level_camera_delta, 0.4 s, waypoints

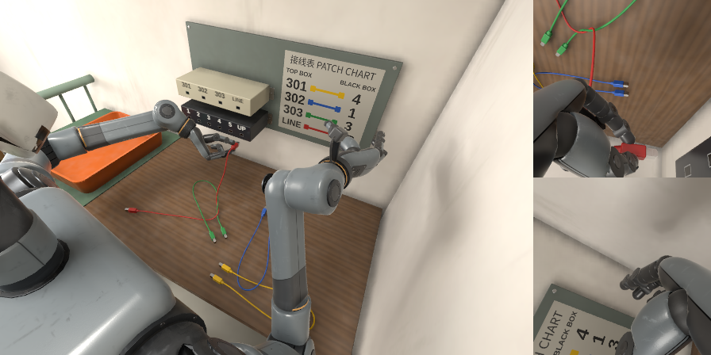R 208 297 476, 5 -2 100, 97 23 -5, 96, tips 17 -13 122, 29 106 123, 6 107 125, -18 107 121. L -95 506 693, 97 9 24, -4 -87 50, 1, tips 17 -33 123, 24 -56 125, 6 -45 64, -14 -42 56. Base. Camera 733, 3 68 73, 100 -5 0

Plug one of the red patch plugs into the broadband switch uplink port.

R500500500500500500500t500500500 L502500506502501499499t503487496i499512495m500500500r500500500
